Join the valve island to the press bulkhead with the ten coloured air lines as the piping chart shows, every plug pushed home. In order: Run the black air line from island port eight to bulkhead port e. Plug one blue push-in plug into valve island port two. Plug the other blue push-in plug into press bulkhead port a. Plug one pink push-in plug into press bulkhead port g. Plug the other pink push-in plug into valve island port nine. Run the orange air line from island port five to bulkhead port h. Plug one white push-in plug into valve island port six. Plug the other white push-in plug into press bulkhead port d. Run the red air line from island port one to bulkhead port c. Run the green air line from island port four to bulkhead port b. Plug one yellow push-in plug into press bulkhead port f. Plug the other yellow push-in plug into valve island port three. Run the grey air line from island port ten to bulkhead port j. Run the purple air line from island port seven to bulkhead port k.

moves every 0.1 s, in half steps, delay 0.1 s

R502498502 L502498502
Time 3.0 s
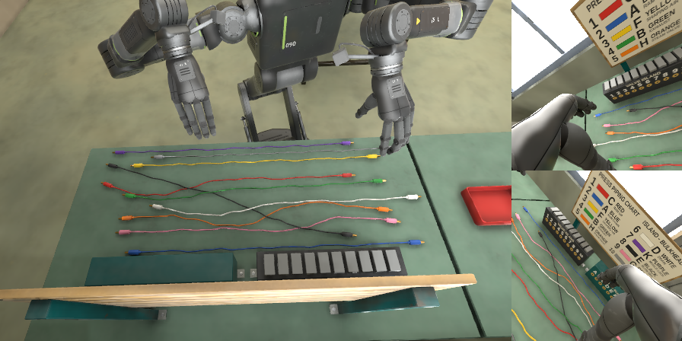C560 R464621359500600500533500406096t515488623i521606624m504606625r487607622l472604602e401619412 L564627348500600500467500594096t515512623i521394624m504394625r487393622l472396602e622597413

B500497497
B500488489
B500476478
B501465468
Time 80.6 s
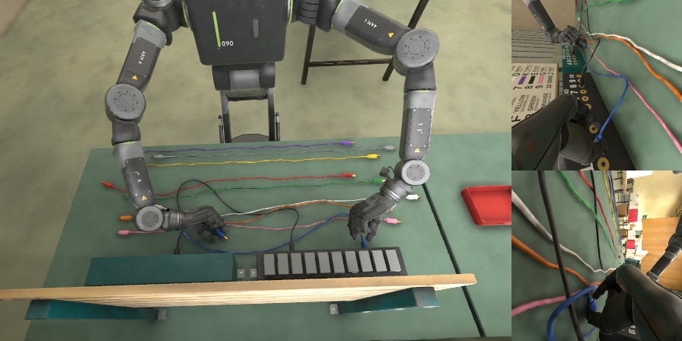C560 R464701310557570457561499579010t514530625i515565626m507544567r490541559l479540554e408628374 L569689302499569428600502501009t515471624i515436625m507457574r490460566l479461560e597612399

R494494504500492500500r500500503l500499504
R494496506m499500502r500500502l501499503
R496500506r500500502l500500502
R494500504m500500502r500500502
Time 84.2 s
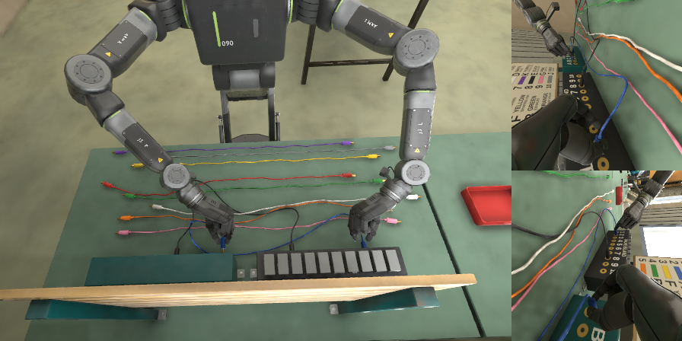C560 R470687299504570428600498505002t515535624i516559625m506545563r490543556l478542551e396609375 L569690302499569428600502501009t515471624i515436625m507457574r490460566l479461560e597612399

R498504500
hold
hold
hold
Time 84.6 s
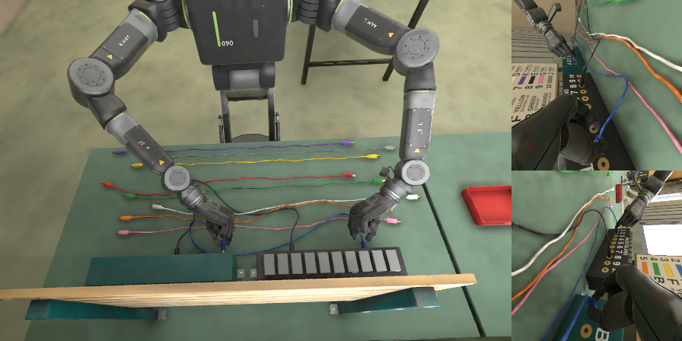C560 R470687299504570428600498504002t515535624i516559625m506545563r490543556l478542551e396610375 L569689302499569428600502501009t515471624i515436625m507457574r490460566l479461560e597612399

hold
R498502500
R498506498
R498506496
R498502492
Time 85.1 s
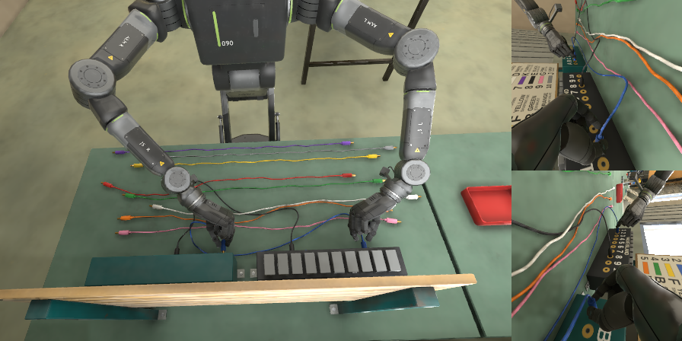C560 R470689298504570428600498504002t515535624i516559625m506545563r490543556l478542551e396612375 L569689302499569428600502501009t515471624i515436625m507457574r490460566l479461560e597612399

R498500492
R500500494
Rt501514496i502487496
R496498496t500517495i502485495
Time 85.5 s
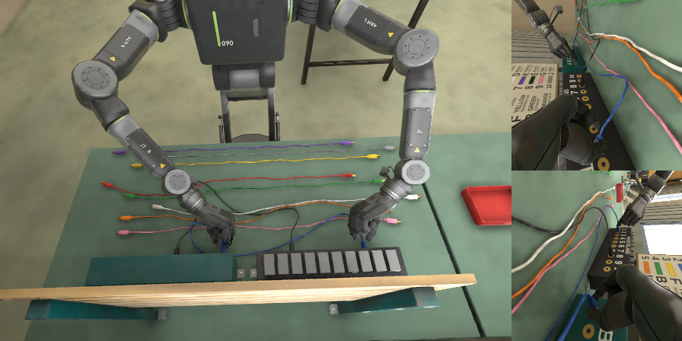C560 R470689297505570428600498505002t517536624i516559625m506545563r490543556l478542551e397612375 L569689302499569428600502501009t515471624i515436625m507457574r490460566l479461560e597612399

Rt500519493i503482493
Rt500520492i503479492
Rt501522491i504477490
R496496500t500523490i504476489
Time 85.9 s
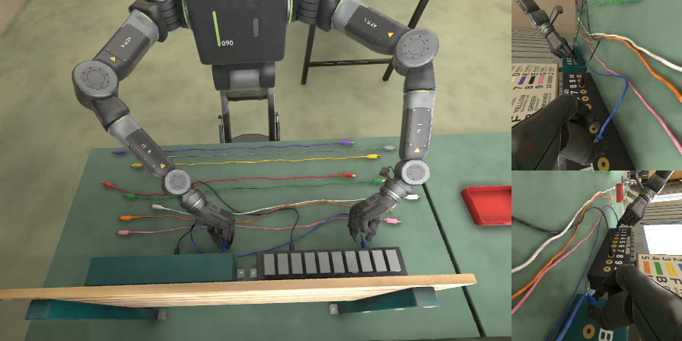C560 R470689297505570429600498505000t517537624i516559626m506545563r490543556l478542551e397612375 L569689302499569428600502501009t515471624i515436625m507457574r490460566l479461560e597613399

R494496506
R494492510498500500500
R496488512t502520492i501479491
R498486512t505512496i499486495m500500499
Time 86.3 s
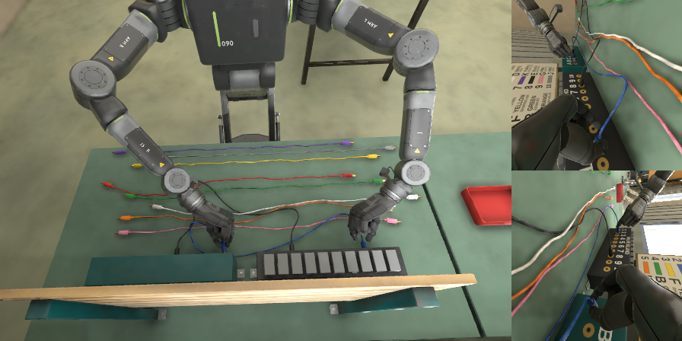C560 R470688298505569428600498505000t511538624i519559625m506545563r490543556l478542551e396612375 L569690302499569428600502501009t515471624i515436625m507457574r490460566l479461560e597613399

Rt507510497i501489497
Ri502490497
hold
Rt502511496i502489496
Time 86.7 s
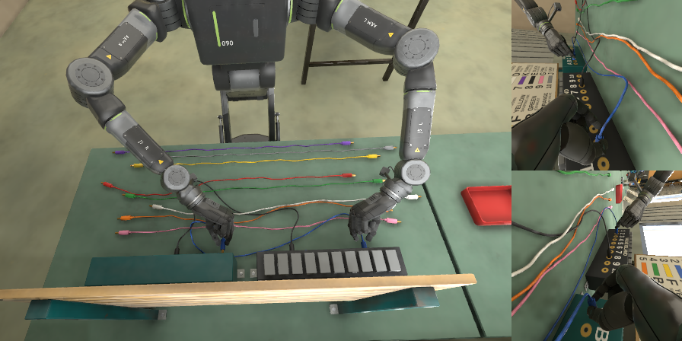C560 R469687299505569428600498505001t516536624i516559626m506545562r490543556l478542551e395611376 L569689302499569428600502501009t515471624i515436625m507457574r490460566l479461560e597612399

hold
hold
R502502500
R504508498
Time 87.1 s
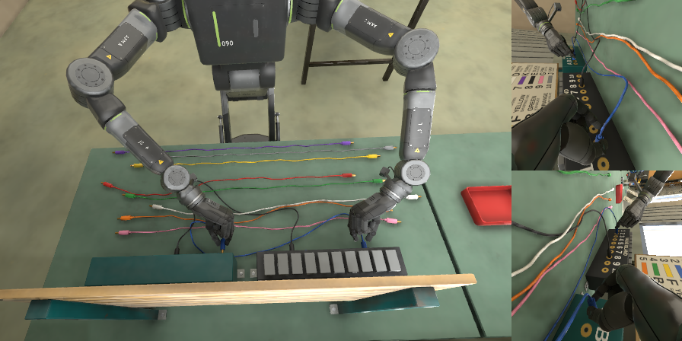C560 R470687299505569428600498505002t516536624i516559625m506545562r490543556l478542551e395611376 L569689302499569428600502501009t515471624i515436625m507457574r490460566l479461560e597612399

R504508496
R502504494
R500500494
R500498494
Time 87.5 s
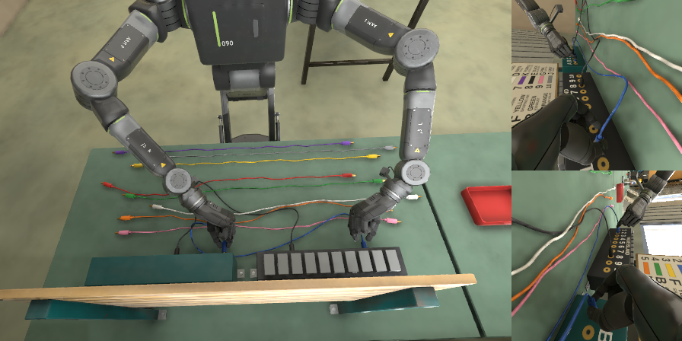C560 R471689298505569428600498505002t516536624i516559625m506545562r490543556l478542551e397612375 L569689302499569428600502501009t515471624i515436625m507457574r490460566l479461560e597612399

hold
R498498500
hold
hold
R496498496
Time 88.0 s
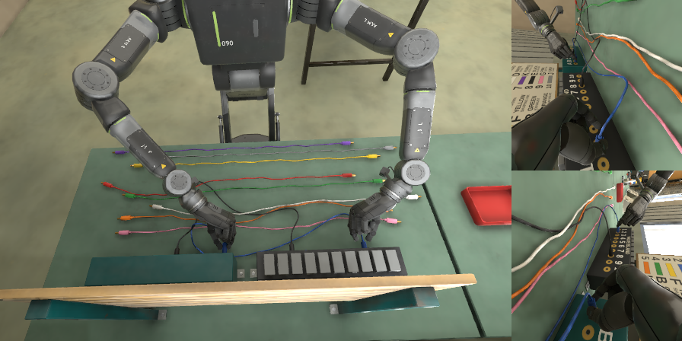C560 R471689297505569428600498505002t516535624i516559625m506545562r490543556l478542551e397613375 L569689302499569428600502501009t515471624i515436625m507457574r490460566l479461560e597612399

R496498490
R496498488t500513496i501488496
R495498484t500515495i502486495
R495498482t500518494i503484494
